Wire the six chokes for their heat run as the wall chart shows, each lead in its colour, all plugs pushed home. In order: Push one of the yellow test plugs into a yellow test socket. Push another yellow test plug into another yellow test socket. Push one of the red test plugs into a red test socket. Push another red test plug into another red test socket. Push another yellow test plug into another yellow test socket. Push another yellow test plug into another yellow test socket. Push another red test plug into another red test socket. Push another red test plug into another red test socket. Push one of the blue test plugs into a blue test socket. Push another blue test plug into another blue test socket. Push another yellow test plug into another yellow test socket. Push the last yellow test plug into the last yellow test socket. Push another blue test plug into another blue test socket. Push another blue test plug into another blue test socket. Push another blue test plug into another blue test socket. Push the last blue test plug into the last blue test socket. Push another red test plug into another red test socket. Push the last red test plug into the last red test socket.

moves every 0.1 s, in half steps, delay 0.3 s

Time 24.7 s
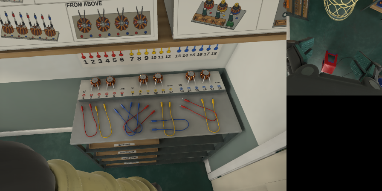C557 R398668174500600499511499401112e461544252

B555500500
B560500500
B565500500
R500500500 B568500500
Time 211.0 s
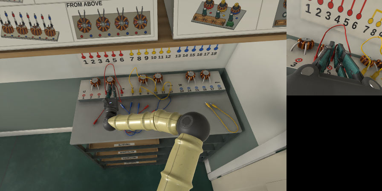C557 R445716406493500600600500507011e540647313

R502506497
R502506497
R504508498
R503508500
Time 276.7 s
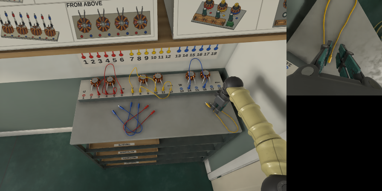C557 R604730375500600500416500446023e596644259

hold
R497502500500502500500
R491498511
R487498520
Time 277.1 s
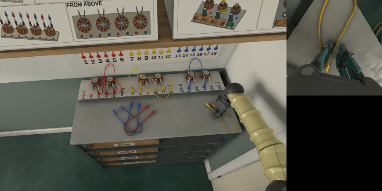C557 R606736371500600500416500446023e599646256

R483498525
R482498526
R482498526
R483498525
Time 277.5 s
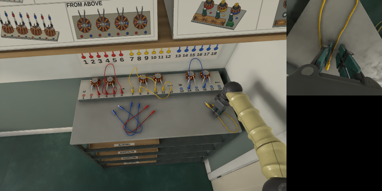C557 R604736374499600500416499446023e598646258

R483498525
R483498525
R482500526
R483498525
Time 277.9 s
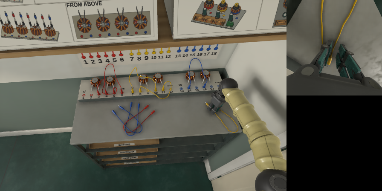C557 R601736379499600500416499446023e594647263

R489498514
R496498502
R503500492
R506504489
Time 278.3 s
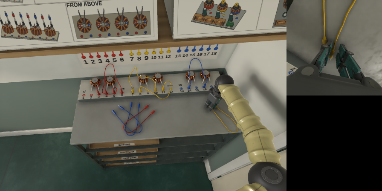C557 R597736384499600499416499446023e591647269

R503508492
R500508497
hold
hold
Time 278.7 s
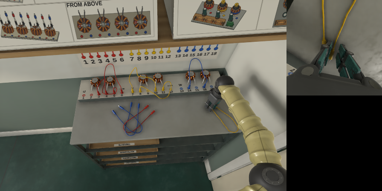C557 R598736383499600500416499446023e591647268

hold
R498500499
R498502499
R500504500
R500506500
R498498499
hold
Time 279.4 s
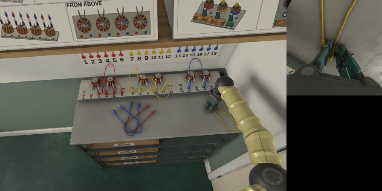C557 R598737383500600500416500446023e592647268

hold
hold
hold
hold
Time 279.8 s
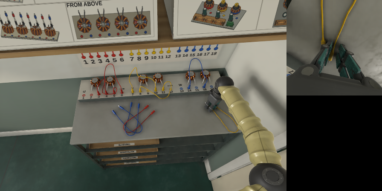C557 R598737383500600500416500446023e592647268

R500500500500500500485
hold
hold
hold
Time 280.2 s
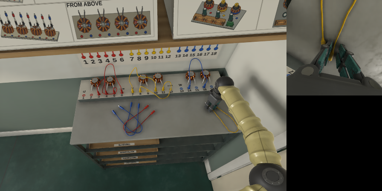C557 R598737383499600500416499446023e592647268

R497488500
R497472500500500500496
R500446497501496498500
R501416493504490498500
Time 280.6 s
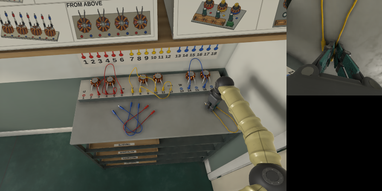C557 R598737383499600500416499446011e592647268

R503400487512480497500
R505402481519468495500
R506414479523460493500
R505422481523456490500
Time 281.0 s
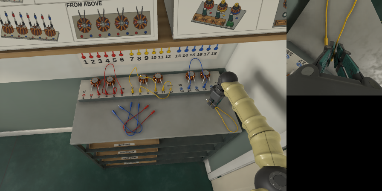C557 R598724383500600503419502442010e593643265

R504426482524456489500
R504424485524456486500
R504422485526456483500
R502424484525458481500
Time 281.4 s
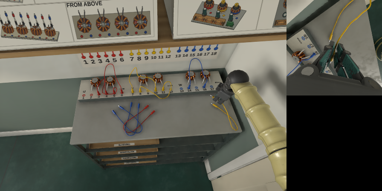C557 R600706379503598520440518422010e599636249

R502422484525458479500
R501422488524460476500e519512441
R501422488524462476500
R501422488524462473500
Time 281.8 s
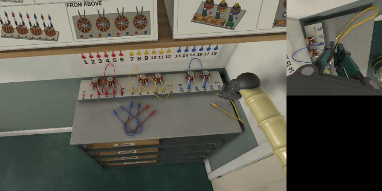C557 R601689375506591540471540413010e605636234

R500420490524464470500
R499418492523466467500
R499418492523468465500
R501418493523468465500
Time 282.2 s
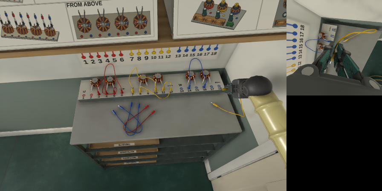C557 R602674373509582556502556417010e609638222

R501418493523470465500
R498414493523474462500
R498410493520478465500
R496412492514484473500
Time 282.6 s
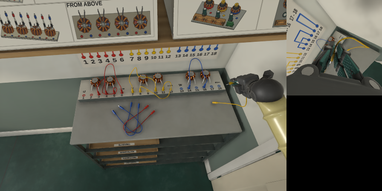C557 R602654371512567573540564435010e611639213

R498426493509490482500
R498448496
R498470499
hold
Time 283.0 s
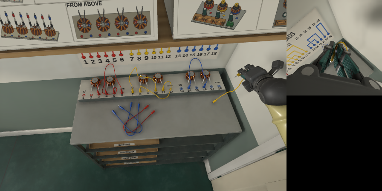C557 R602636369515554583563560450010e611639208

hold
hold
hold
hold
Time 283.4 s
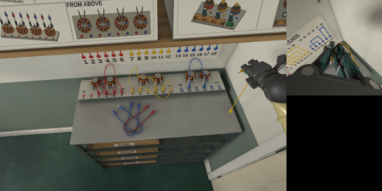C557 R602631369515552584565559452010e611637208

hold
R497500500
hold
R497500500501500498500
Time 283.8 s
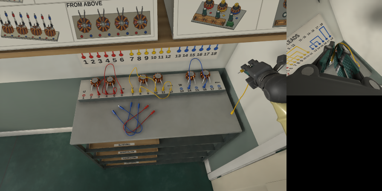C557 R602631369515552584565559452010e611637208

hold
R498498499
hold
hold
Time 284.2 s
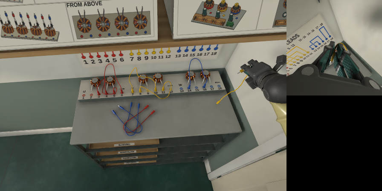C557 R602631369515552584565559452010e611637208

hold
hold
hold
hold
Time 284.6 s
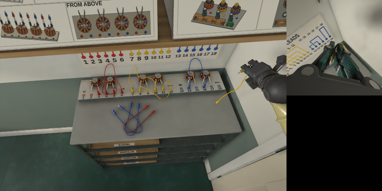C557 R602631369515552584565559452010e611637208

hold
hold
hold
hold
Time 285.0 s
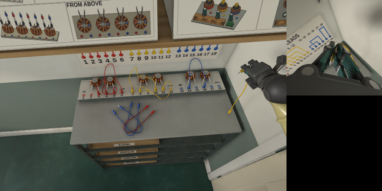C557 R602631369515552584565559452010e611637208

hold
hold
hold
hold
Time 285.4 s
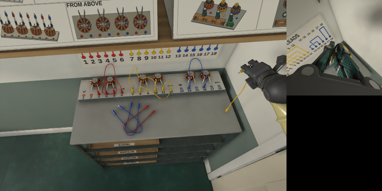C557 R602631369515552584565559452010e611637208

hold
hold
hold
hold
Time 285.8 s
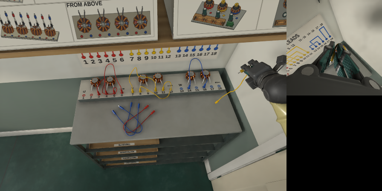C557 R602631369515552584565559452010e611637208

hold
hold
hold
hold
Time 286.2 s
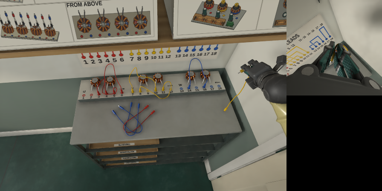C557 R602631369515552584565559452010e611637208

hold
hold
hold
hold
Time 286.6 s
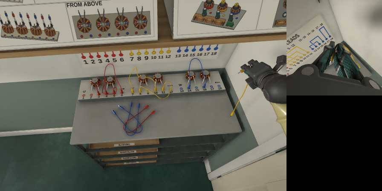C557 R602631369515552584565559452010e611637208

hold
hold
hold
hold
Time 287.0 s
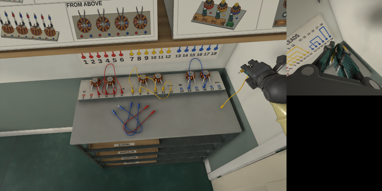C557 R602631369515552584565559452010e611637208

hold
hold
hold
hold
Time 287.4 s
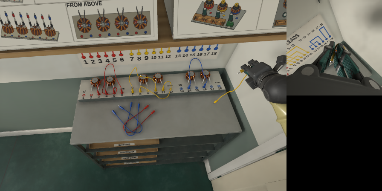C557 R602631369515552584565559452010e611637208

hold
hold
hold
hold
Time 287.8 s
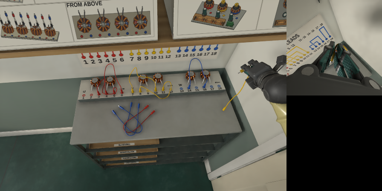C557 R602631369515552584565559452010e611637208

hold
hold
hold
hold
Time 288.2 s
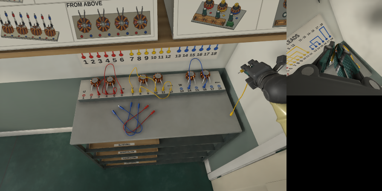C557 R602631369515552584565559452010e611637208

hold
hold
hold
hold
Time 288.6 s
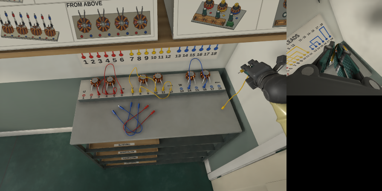C557 R602631369515552584565559452010e611637208

hold
hold
hold
hold
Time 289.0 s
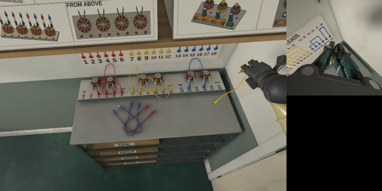C557 R602631369515552584565559452010e611637208

hold
hold
hold
hold
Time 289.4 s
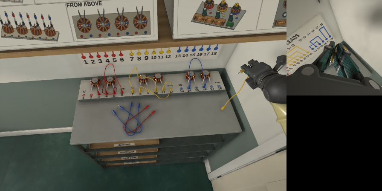C557 R602631369515552584565559452010e611637208

hold
hold
hold
hold
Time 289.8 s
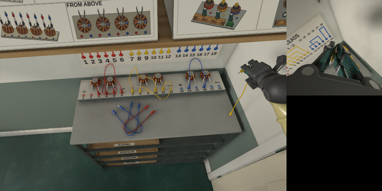C557 R602631369515552584565559452010e611637208

hold
hold
hold
hold
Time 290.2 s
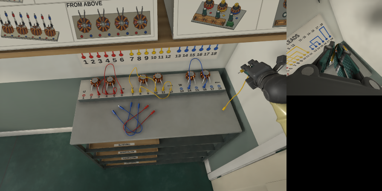C557 R602631369515552584565559452010e611637208

hold
hold
hold
hold
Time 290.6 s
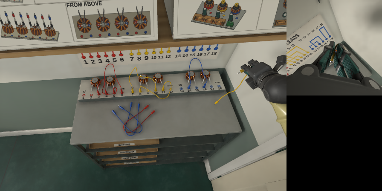C557 R602631369515552584565559452010e611637208

hold
hold
hold
hold
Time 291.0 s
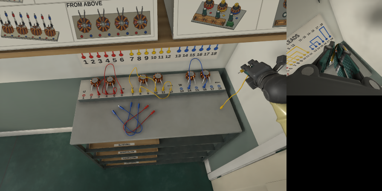C557 R602631369515552584565559452010e611637208

hold
hold
hold
hold
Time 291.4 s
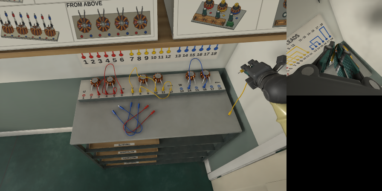C557 R602631369515552584565559452010e611637208

hold
hold
hold
hold
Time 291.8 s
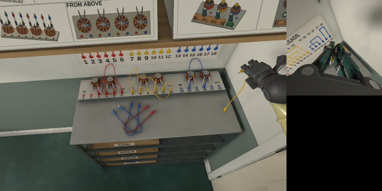C557 R602631369515552584565559452010e611637208

hold
hold
hold
hold
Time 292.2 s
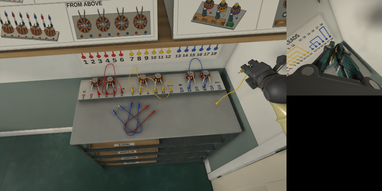C557 R602631369515552584565559452010e611637208

hold
hold
hold
hold
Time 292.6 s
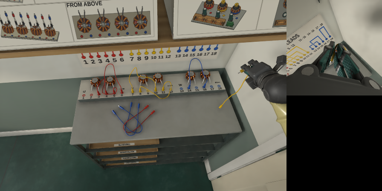C557 R602631369515552584565559452010e611637208

hold
hold
hold
hold
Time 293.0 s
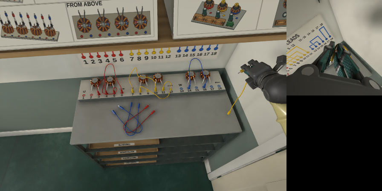C557 R602631369515552584565559452010e611637208

hold
hold
hold
hold
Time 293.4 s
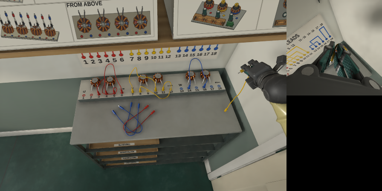C557 R602631369515552584565559452010e611637208

hold
hold
hold
hold
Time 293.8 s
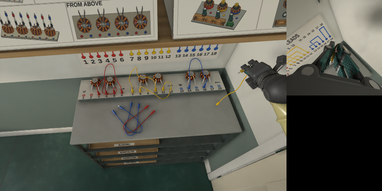C557 R602631369515552584565559452010e611637208

hold
hold
hold
hold
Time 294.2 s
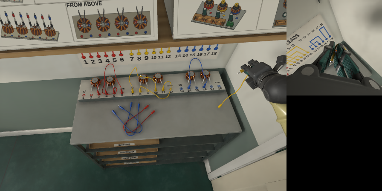C557 R602631369515552584565559452010e611637208

hold
hold
hold
hold
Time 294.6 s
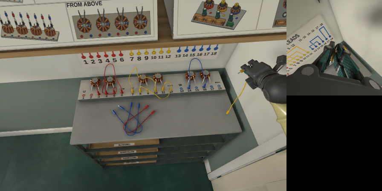C557 R602631369515552584565559452010e611637208

hold
hold
hold
hold
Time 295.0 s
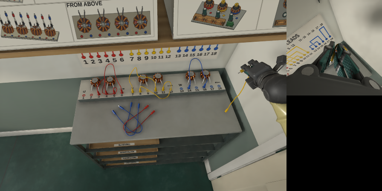C557 R602631369515552584565559452010e611637208

hold
hold
hold
hold
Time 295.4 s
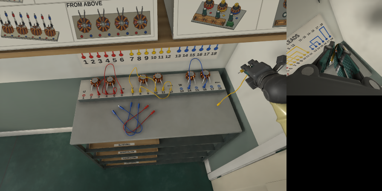C557 R602631369515552584565559452010e611637208

hold
hold
hold
hold
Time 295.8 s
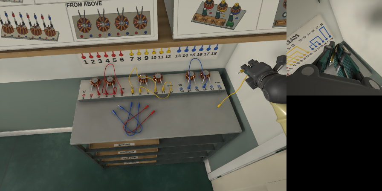C557 R602631369515552584565559452010e611637208

hold
hold
hold
hold
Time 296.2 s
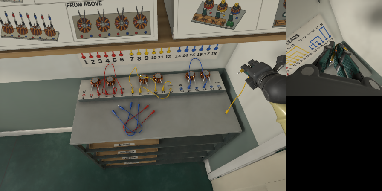C557 R602631369515552584565559452010e611637208

hold
hold
hold
hold
